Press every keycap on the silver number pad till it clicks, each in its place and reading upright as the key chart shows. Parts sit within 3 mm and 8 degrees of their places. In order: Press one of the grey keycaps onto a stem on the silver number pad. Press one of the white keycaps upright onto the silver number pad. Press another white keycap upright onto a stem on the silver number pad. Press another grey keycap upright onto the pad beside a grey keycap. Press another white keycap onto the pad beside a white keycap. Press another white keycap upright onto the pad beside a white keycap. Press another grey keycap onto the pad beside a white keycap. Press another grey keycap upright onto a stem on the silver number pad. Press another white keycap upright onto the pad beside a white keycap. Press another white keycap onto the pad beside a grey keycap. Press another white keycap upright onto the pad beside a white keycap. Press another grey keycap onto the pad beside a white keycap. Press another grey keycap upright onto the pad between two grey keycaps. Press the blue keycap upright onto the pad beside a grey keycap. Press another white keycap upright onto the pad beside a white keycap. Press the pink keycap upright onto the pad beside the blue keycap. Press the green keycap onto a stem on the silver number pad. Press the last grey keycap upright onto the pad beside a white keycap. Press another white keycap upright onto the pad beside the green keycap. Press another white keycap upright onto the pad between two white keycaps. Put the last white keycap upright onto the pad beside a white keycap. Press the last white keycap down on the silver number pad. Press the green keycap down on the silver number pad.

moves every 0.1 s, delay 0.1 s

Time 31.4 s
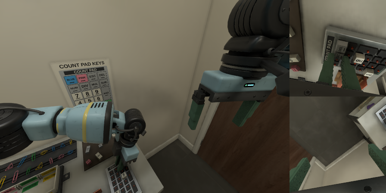C529 R543544294500600500400500491110e612523281 L474610300469593480554500416015e419542288

hold
hold
hold
L500499500
L500495500
L499491504500502500500
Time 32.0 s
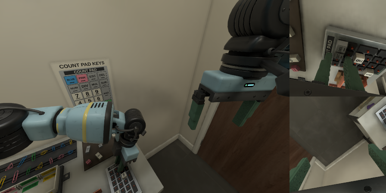C529 R543544294500600501400500491110e612523281 L474610300469593480554500416023e419542288

L496490513500510500500
L492491526500518500500
L487493541500524500500
L483496555500528500500
L480497565500531500500
